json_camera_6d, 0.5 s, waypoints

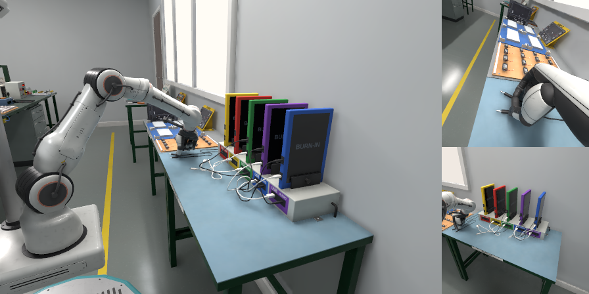R -229 48 1325, -28 91 29, -2 -31 95, 0, tips 24 56 154, 27 75 156, 9 62 98, -14 57 87, -30 57 78. Base. Camera 452, 2 -95 -30
{"arm": {"position": [-0.229, 0.048, 1.325], "rotation": [-0.959, -0.263, -0.105, -0.020, -0.307, 0.952], "gripper": 0.000, "thumb": [0.024, 0.056, 0.154], "index": [0.027, 0.075, 0.156], "middle": [0.009, 0.062, 0.098], "ring": [-0.014, 0.057, 0.087], "little": [-0.030, 0.057, 0.078]}, "base": [0.000, 0.000, 0.000]}

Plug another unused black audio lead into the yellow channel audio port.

{"arm": {"position": [-0.228, 0.038, 1.322], "rotation": [-0.959, -0.277, -0.065, 0.023, -0.303, 0.953], "gripper": 0.000, "thumb": [0.025, 0.066, 0.149], "index": [0.028, 0.064, 0.151], "middle": [0.009, 0.062, 0.090], "ring": [-0.014, 0.059, 0.080], "little": [-0.030, 0.059, 0.073]}, "base": [0.000, 0.000, 0.000]}
